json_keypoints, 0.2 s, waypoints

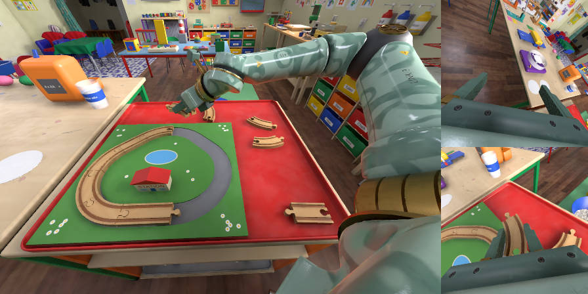R 697 -237 826, 76 26 -60, 32 -95 1, 39. L 398 466 1025, 82 27 -50, 46 -83 32, 110. Base. Head -40 45. Camera 288 -53 1066, 54 -46 -70, -65 -76 0
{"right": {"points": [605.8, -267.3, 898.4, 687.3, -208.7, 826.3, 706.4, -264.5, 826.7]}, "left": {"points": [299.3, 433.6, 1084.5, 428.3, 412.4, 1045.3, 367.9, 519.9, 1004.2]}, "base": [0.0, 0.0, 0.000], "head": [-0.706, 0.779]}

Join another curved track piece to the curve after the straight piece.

{"right": {"points": [578.5, -261.4, 881.1, 652.7, -196.1, 808.8, 674.9, -239.9, 808.8]}, "left": {"points": [299.3, 433.5, 1084.6, 428.3, 412.3, 1045.4, 367.9, 519.9, 1004.3]}}
